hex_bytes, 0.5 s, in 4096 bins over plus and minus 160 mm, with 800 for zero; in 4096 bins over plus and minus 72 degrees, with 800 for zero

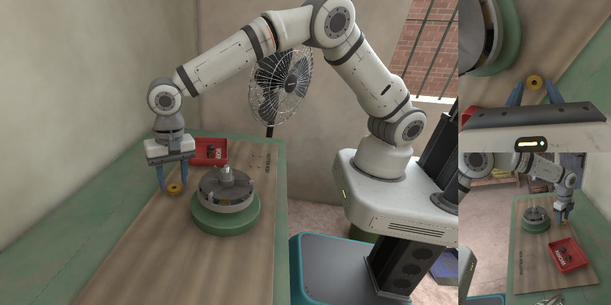R -132 366 479, 0 100 -1, -90 -1 -43, 46. Camera 413, 2 50 87, 100 -3 0

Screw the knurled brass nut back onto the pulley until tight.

7FB7FB8E17FB7F47FF94A
